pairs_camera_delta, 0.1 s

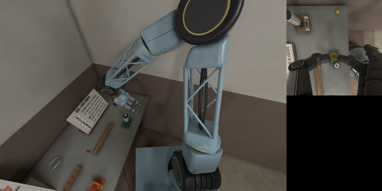R -126 65 791, 19 44 88, 90 28 -34, 18, tips 0 -22 158, 30 95 176, 0 19 160, -30 95 176. Base. Camera 819, 0 -65 -76

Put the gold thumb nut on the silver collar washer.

position x=-7 y=+39 z=-27 rotation rx=-1.5 ry=+0.0 rz=+1.2 grip=-15 thumb thumb_x=+0 thumb_y=+4 thumb_z=-2 index index_x=+0 index_y=+0 index_z=+0 middle middle_x=+0 middle_y=-7 middle_z=-4 ring ring_x=+0 ring_y=+0 ring_z=+0 | base forward=+0 left=+0 turn_left=+0.0
